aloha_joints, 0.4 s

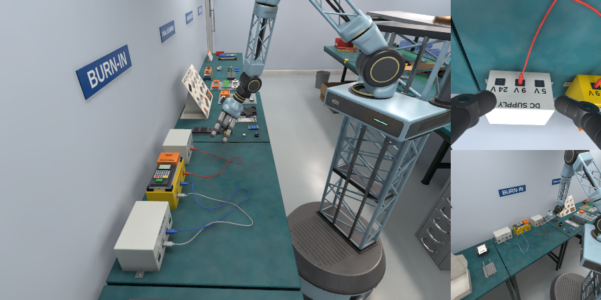R joints 36 42 -8 128 -34 -27 -69, 558 -395 169, 51 -22 -83, 43 90 3, 67, tips 0 -46 172, 30 125 157, 0 44 173, -30 125 157. Torso joints 660. Base. Camera 990 620 756, -35 -76 -55, -90 43 -2
[0.629, 0.733, -0.139, 2.237, -0.593, -0.473, -1.204, 0.44, 0.000, -0.046, 0.172, 0.030, 0.125, 0.157, 0.000, 0.044, 0.173, -0.030, 0.125, 0.157, 0.660, 0.000, 0.000, 0.000]

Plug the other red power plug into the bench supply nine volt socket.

[0.591, 0.673, -0.179, 2.317, -0.534, -0.509, -1.253, 0.43, 0.000, -0.046, 0.171, 0.030, 0.125, 0.157, 0.000, 0.043, 0.173, -0.030, 0.124, 0.157, 0.661, 0.000, 0.000, 0.000]
